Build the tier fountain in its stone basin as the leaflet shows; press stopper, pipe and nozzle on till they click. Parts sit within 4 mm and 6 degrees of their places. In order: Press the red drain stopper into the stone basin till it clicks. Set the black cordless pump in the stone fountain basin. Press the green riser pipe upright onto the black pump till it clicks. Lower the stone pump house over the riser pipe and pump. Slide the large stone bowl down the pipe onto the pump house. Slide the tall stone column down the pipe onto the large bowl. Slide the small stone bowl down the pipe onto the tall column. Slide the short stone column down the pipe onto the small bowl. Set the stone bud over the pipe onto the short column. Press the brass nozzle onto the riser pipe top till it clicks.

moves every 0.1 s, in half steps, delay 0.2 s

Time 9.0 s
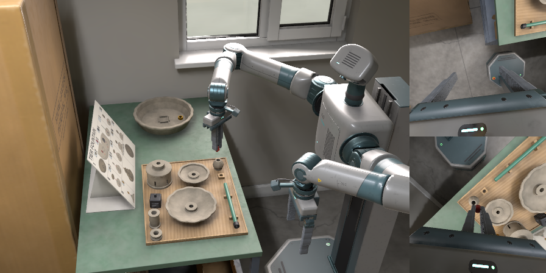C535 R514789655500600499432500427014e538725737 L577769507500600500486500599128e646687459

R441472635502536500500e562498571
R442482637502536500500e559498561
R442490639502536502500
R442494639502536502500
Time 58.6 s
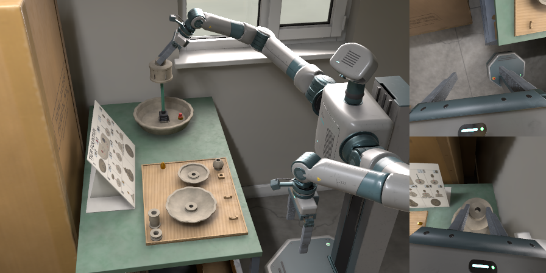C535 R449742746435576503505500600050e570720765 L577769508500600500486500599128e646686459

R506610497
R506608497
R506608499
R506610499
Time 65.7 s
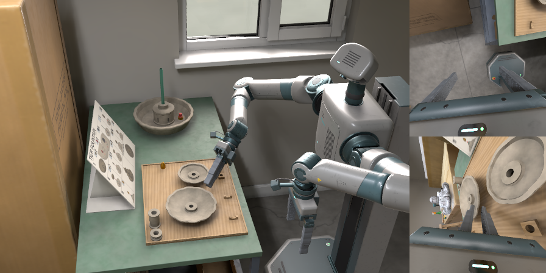C535 R507810611454552428528586543021e552774743 L577769508500600500486500599128e646686459

R475530460
R478526463
R483522468
R487514480e496528474
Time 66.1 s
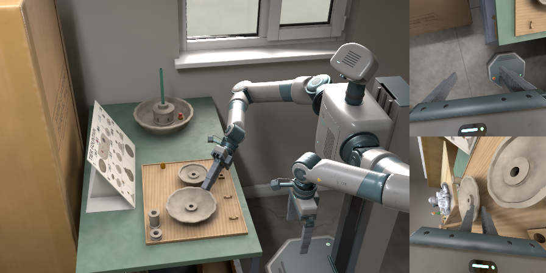C535 R503814605454552428528586543021e549779737 L577769507500600500486500599128e645686459

R491508485e503530483
R495504495e504522489
Re503512493
hold
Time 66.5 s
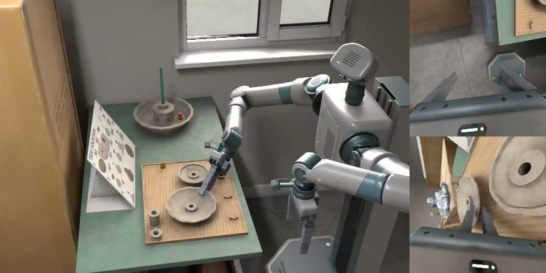C535 R501817602454552428528586544021e549783734 L577769507500600500486500599128e646686459

R502500502500500500479
hold
R502498500
hold
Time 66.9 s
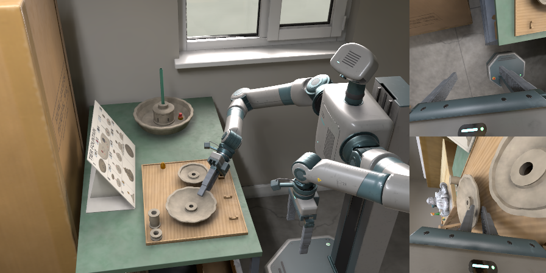C535 R501817601454552428528586543010e549783733 L577769507500600500486500599128e646686459

R502500500500500502500
hold
hold
hold
R500482502
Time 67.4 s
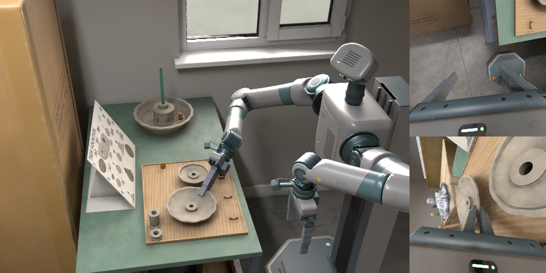C535 R501817601454551428528586543010e549784733 L577769508500600500486500599128e645686459

R501462506e489474506
R498434523e487452520
R492406540496502503500e496438539
R485390569494510503500e513436557
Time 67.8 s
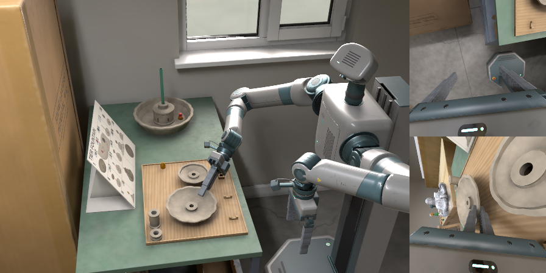C535 R501814602454554429529584545010e547780734 L577769507500600500486500599128e646686459

R481384590494516503500e526430569
R476386609495524505500e539432575
R471390618495528505500e547434577
R470396627495532505500e555436576
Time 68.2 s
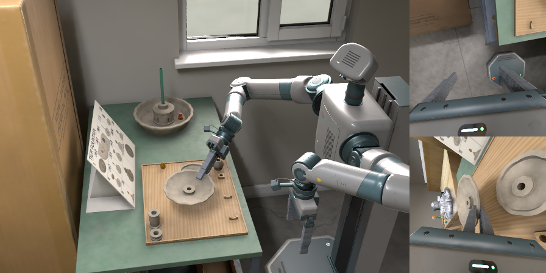C535 R498798614450554432532584543010e549769743 L577769508500600500486500599128e646686459

R469400631494534503500e559436573
R469404633496534503500e563434575
R468406635497534505500e566432570
R468408637497534505500
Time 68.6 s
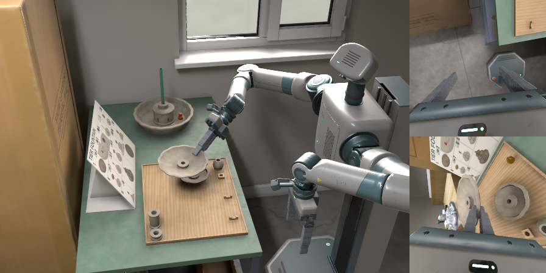C535 R493783634438553442539585536010e557758755 L577769508500600500486500599128e646686459

R466410639497534505500
R469412641497534505500
R469414643497534505500
R469418645497534505500e577452546
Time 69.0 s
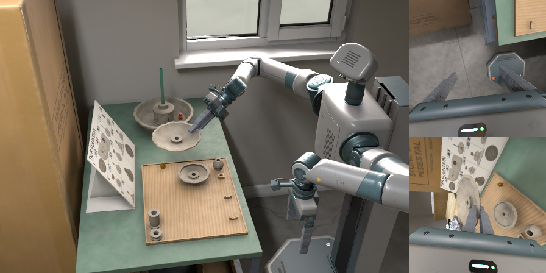C535 R488770656429553454545585529010e568748764 L577769508500600500486500599128e646686459

R469422645497534505500e574454540
R470424647499534506500e573458539
R470426647499534506500
R470430649499534506500
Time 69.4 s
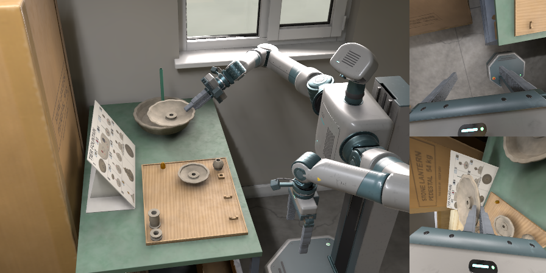C535 R483758678422553467549585520010e579740771 L577769508500600500486500599128e646686459

R470432649499534504500
R470438651499534504500
R471438653499534506500
R473446653499532506500
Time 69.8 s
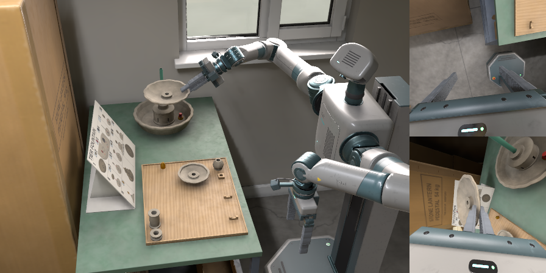C535 R477749702417554482552584511010e588736774 L577769508500600500486500599128e646686459

R474452650499532506500
R477462640501528506500
R478470625501524506500
R483478602501516506500
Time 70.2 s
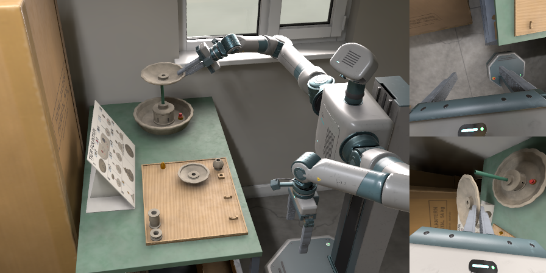C535 R473742725415553497553585502010e594734776 L577769508500600500486500599128e646686459

R485484584501510504500
R490488560501506504500
R493490546
R497492531
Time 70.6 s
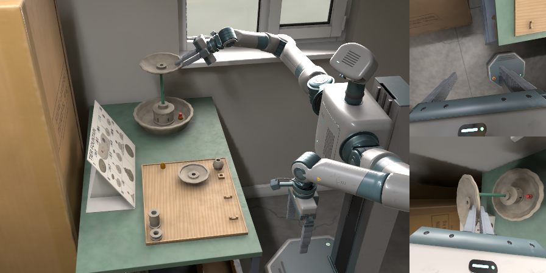C535 R469740740415553503553585498010e596733777 L577769508500600500486500599128e646686459

R500492522
R501492516499502506500
R500492512499502508500
hold
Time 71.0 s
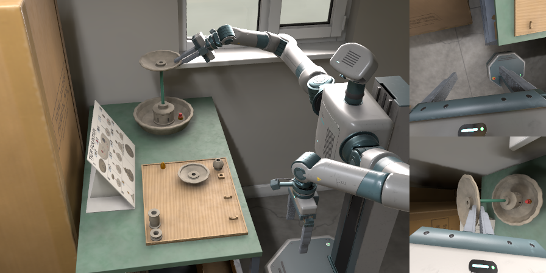C535 R469740745415553504553585498010e598733777 L577769508500600500486500599128e645686459

hold
R502494498501500506500
hold
R504492497
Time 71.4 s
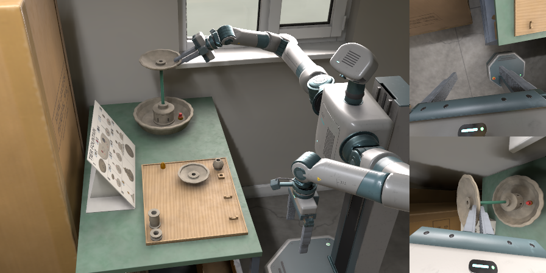C535 R468740746415552504552585497010e599733778 L577769508500600500486500599128e645686459

hold
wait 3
R503490495
R503488495
hold
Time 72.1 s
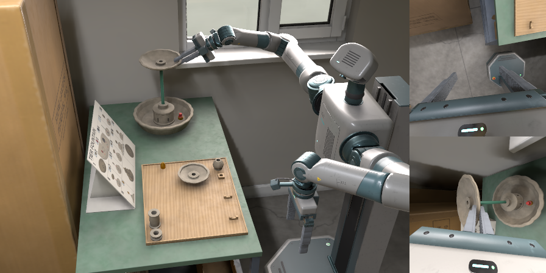C535 R468740746415552504552586497010e599733778 L577769508500600500486500599128e645686459

hold
hold
R502494498
R502504498501500506500
R501516496
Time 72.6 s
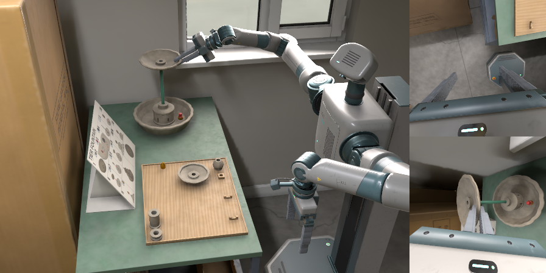C535 R468740745415552504552586497010e598733778 L577769508500600500486500599128e645686459

R502528498
R504536497
R504546497
R504558499
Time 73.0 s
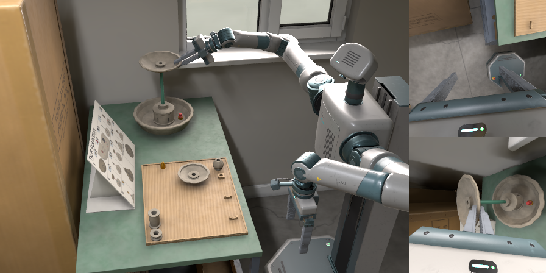C535 R468744745414551504551586497010e600733778 L577769508500600500486500599128e645686459

R504576499
R504596499
R504608497
R504612497
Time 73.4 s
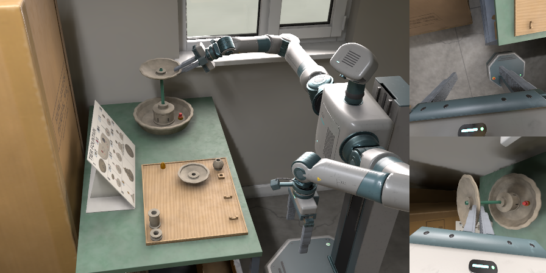C535 R468756745414551504551586497010e602733779 L577769508500600500486500599128e645686459

R504614497
R504612497
R504604497
R506592497
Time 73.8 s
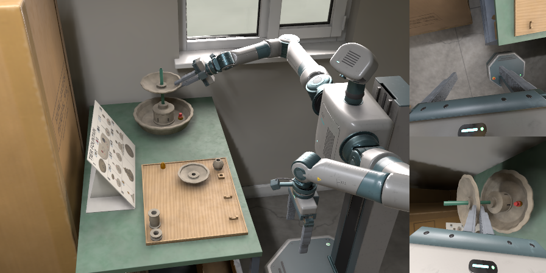C535 R468775745414551504551586497010e603735779 L577769508500600500486500599128e645686459

R506570499
R504550497500498500521
R502526498
R502512500500500500500
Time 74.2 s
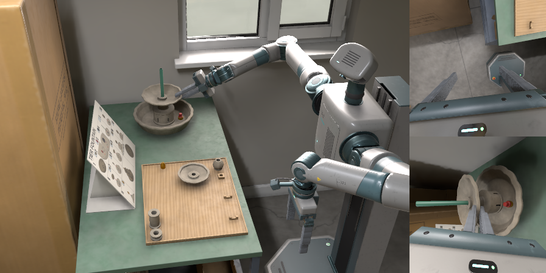C535 R468789745414551504551586498019e601737778 L577769508500600500486500599128e645686459

hold
hold
R502500500
hold
